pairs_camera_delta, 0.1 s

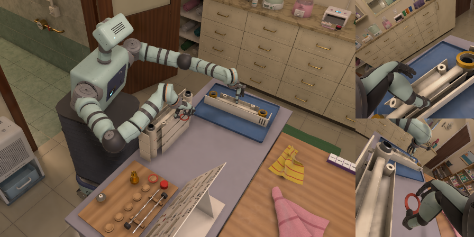R 30 -5 1364, -4 72 69, 96 -17 24, 26, tips 14 13 91, 13 66 92, 5 38 52. L 346 -112 1633, 13 85 51, -50 50 -70, 66, tips 13 0 104, 18 -79 106, 3 -79 105. Base. Camera 1968, 4 -72 -69

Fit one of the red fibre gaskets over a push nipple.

R: position x=+6 y=-44 z=+28 rotation rx=+0.2 ry=-0.1 rz=-0.6 grip=-15 thumb thumb_x=-1 thumb_y=+8 thumb_z=-2 index index_x=+1 index_y=-9 index_z=-3 middle middle_x=+0 middle_y=+0 middle_z=+0 | L: position x=+0 y=+0 z=+0 grip=+1 thumb thumb_x=+0 thumb_y=+1 thumb_z=+0 index index_x=+0 index_y=+0 index_z=+0 middle middle_x=+0 middle_y=+0 middle_z=+0 | base forward=+0 left=+0 turn_left=+0.0
